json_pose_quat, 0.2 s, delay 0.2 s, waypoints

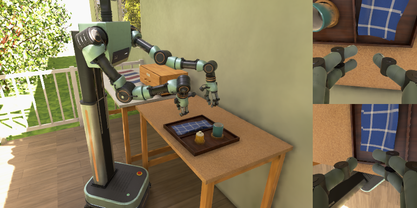R 514 -63 169, -13 50 -86, 62 -63 -46, 22, tips 0 -20 146, 12 19 147, -12 19 146. L 683 85 169, 11 1 -99, -65 76 -7, 23, tips 0 21 146, 12 -19 147, -12 -19 147. Base. Camera 698 -1148 677, -27 88 -39, 96 29 -2
{"right": {"position": [0.514, -0.063, 0.169], "rotation": [0.268, -0.902, -0.338, -0.028], "gripper": 0.022, "thumb": [0.000, -0.020, 0.146], "index": [0.012, 0.019, 0.147], "middle": [-0.012, 0.019, 0.146]}, "left": {"position": [0.683, 0.085, 0.169], "rotation": [0.054, -0.349, 0.936, -0.016], "gripper": 0.023, "thumb": [0.000, 0.021, 0.146], "index": [0.012, -0.019, 0.147], "middle": [-0.012, -0.019, 0.147]}, "base": [0.000, 0.000, 0.000]}

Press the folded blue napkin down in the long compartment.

{"done": true}
